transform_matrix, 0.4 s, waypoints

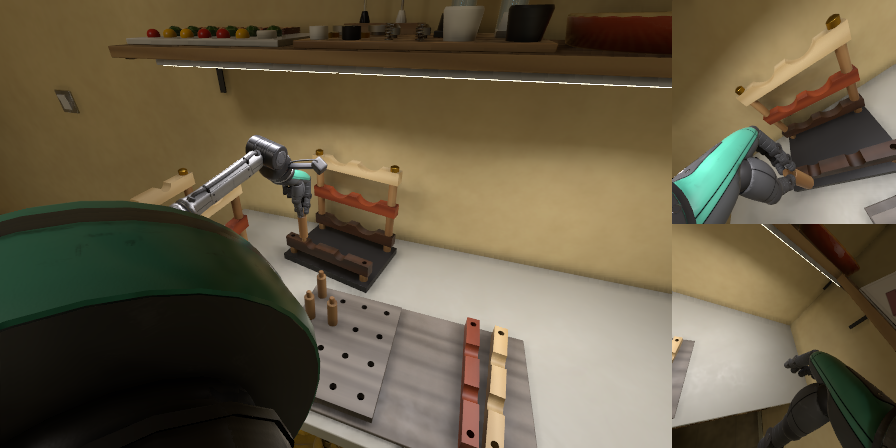R 464 -92 423, 0 0 -100, 100 0 0, 96, tips 15 -12 123, 21 106 124, 4 106 125, -13 107 122, -28 104 102. L 378 701 205, 3 2 -100, -77 -63 -3, 4, tips 15 -35 124, 24 -52 126, 6 -55 125, -10 -41 59, -21 -40 54. Base. Head 56 33. Camera 57 74 618, 47 69 -55, 82 -57 -1
right matrix: 0.000 1.000 -0.001 0.464 1.000 0.000 0.002 -0.092 0.002 -0.001 -1.000 0.423; gripper: 0.096; thumb: 0.015 -0.012 0.123; index: 0.021 0.106 0.124; middle: 0.004 0.106 0.125; ring: -0.013 0.107 0.122; little: -0.028 0.104 0.102
left matrix: 0.632 -0.774 0.028 0.378 -0.775 -0.632 0.017 0.701 0.004 -0.033 -0.999 0.205; gripper: 0.004; thumb: 0.015 -0.035 0.124; index: 0.024 -0.052 0.126; middle: 0.006 -0.055 0.125; ring: -0.010 -0.041 0.059; little: -0.021 -0.040 0.054
base: 0.000 0.000 0.000
head: 0.969 0.570

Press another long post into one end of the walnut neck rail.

left matrix: 0.749 -0.662 0.027 0.385 -0.662 -0.749 0.029 0.770 0.001 -0.039 -0.999 0.186; gripper: 0.000; thumb: 0.016 -0.041 0.122; index: 0.023 -0.049 0.125; middle: 0.007 -0.052 0.124
